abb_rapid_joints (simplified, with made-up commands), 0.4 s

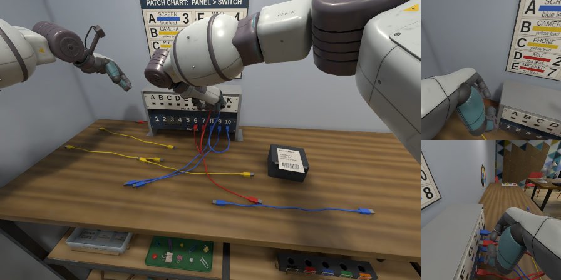R joints 148 8 -120 75 -95 105 -3, 897 -67 176, 49 -18 -85, -34 -94 1, 2, tips 24 41 134, 27 70 136, 9 56 79. L joints 143 49 -103 81 -94 46 -112, 979 256 252, 19 -53 -83, -94 -34 -1, 14, tips 24 -34 133, 26 -82 135, 9 -54 93. Torso joints 292. Base. Head -5 34. Camera 263 -8 460, 83 -7 -56, -9 -100 0
T_ROB_R: MoveAbsJ [148.3,8.0,-119.9,74.5,-95.2,105.2,-3.1], v10, fine, tool0;
T_ROB_R: g_MoveTo 2.3;
T_ROB_R: Set_thumb [24.5,40.6,133.5];
T_ROB_R: Set_index [27.0,70.4,136.3];
T_ROB_R: Set_middle [8.8,56.3,78.5];
T_ROB_L: MoveAbsJ [143.2,48.6,-102.5,80.7,-93.7,45.8,-111.8], v10, fine, tool0;
T_ROB_L: g_MoveTo 14.0;
T_ROB_L: Set_thumb [23.8,-34.0,133.1];
T_ROB_L: Set_index [25.8,-82.4,135.4];
T_ROB_L: Set_middle [8.9,-54.5,93.1];
Set_torso [291.9];
Set_base [0.0,0.0,0.0];
Set_head [-4.9,33.9];

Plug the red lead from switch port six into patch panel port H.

T_ROB_R: MoveAbsJ [148.0,7.7,-120.0,73.4,-95.2,105.3,-3.5], v20, fine, tool0;
T_ROB_R: g_MoveTo 0.0;
T_ROB_R: Set_thumb [25.5,48.6,130.5];
T_ROB_R: Set_index [29.0,62.4,132.3];
T_ROB_R: Set_middle [8.8,55.3,79.5];
T_ROB_L: Set_thumb [23.8,-33.8,133.1];
T_ROB_L: Set_index [25.0,-81.9,134.7];
T_ROB_L: Set_middle [8.9,-54.5,92.3];
